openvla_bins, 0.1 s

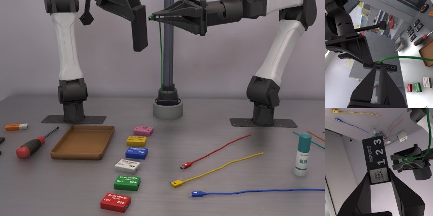R -62 -209 750, 84 53 -7, 37 -48 80, 43. L -12 -221 809, -93 21 -30, 5 88 48, 10. Camera 396, 0 -94 -33

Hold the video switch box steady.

128 128 128 128 128 128 113 125 131 125 129 127 128 0
